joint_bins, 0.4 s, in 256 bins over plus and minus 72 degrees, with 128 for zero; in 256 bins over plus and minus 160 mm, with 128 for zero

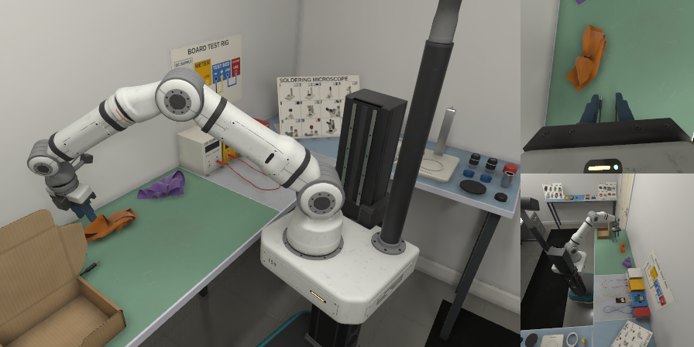R joints 43 48 74 -17 65 120, 479 -477 149, -26 -12 -96, -42 91 0, 30. Torso joints 515. Base. Camera 715 462 800, -60 -61 -51, -72 69 2

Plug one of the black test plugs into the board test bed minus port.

125 149 104 135 134 146 70 128 128 128 128
